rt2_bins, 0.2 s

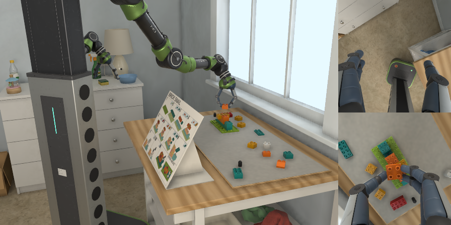R 547 -502 126, -32 -2 -95, -20 98 5, 25, tips 0 -22 144, 12 20 146, -12 20 146. L 475 221 255, 19 10 -98, 19 -98 -6, 126, tips 0 75 145, 12 -74 147, -12 -74 147. Base. Camera -1102 -1009 634, 85 44 -30, 45 -89 -4

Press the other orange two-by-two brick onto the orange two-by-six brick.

0 136 142 119 129 128 172 234 128 128 128 128 128 128 128 128 128 128 128 128 128 128 128 0 128 128 128 128 128 128 128 128 128 128 128 128
